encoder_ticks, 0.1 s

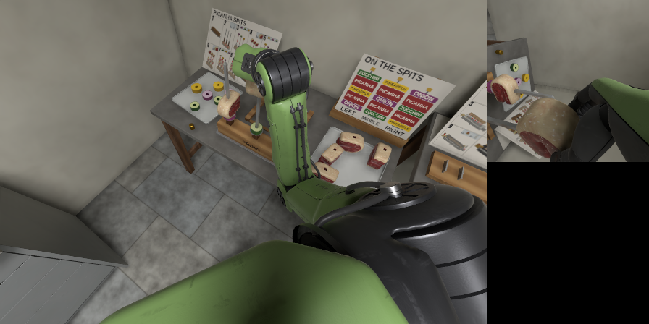R joints 25 10 139 -103 -58, 520 -249 487, 51 -65 -57, 78 63 -2, 48, tips 15 13 124, 22 76 126, 3 77 126, -12 76 121. Torso joints 816. Base. Camera 111 -27 834, 46 -20 -87, -40 -92 0
2336,2162,3633,874,1389,48,15,13,124,22,76,126,3,77,126,-12,76,121,816,0,0,2048

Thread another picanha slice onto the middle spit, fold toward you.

2383,2165,3541,887,1414,34,14,26,123,21,68,125,4,73,125,-12,75,121,816,0,0,2048
